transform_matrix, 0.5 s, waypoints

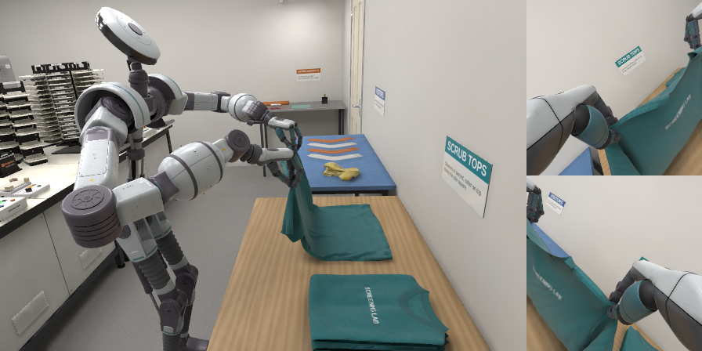R 625 -203 324, 36 16 -92, 85 35 39, 0, tips 21 49 154, 31 65 156, 4 59 153. L 622 200 327, 37 -15 -92, -85 34 -40, 0, tips 18 -50 153, 30 -62 155, 4 -61 154. Base. Camera 683 -1318 763, -13 93 -35, 99 11 -7
right matrix: -0.379 0.851 0.363 0.625 0.925 0.346 0.156 -0.203 0.007 0.395 -0.919 0.324; gripper: 0.000; thumb: 0.021 0.049 0.154; index: 0.031 0.065 0.156; middle: 0.004 0.059 0.153
left matrix: -0.374 -0.851 0.367 0.622 -0.927 0.342 -0.152 0.200 0.004 -0.397 -0.918 0.327; gripper: 0.000; thumb: 0.018 -0.050 0.153; index: 0.030 -0.062 0.155; middle: 0.004 -0.061 0.154
base: 0.000 0.000 0.000

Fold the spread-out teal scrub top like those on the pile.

right matrix: -0.382 0.830 0.407 0.582 0.924 0.339 0.176 -0.203 0.008 0.443 -0.896 0.271; gripper: 0.001; thumb: 0.026 0.086 0.135; index: 0.028 0.037 0.142; middle: 0.007 0.050 0.148
left matrix: -0.377 -0.832 0.408 0.579 -0.926 0.335 -0.171 0.200 0.006 -0.442 -0.897 0.274; gripper: 0.001; thumb: 0.026 -0.087 0.136; index: 0.028 -0.037 0.143; middle: 0.007 -0.051 0.148
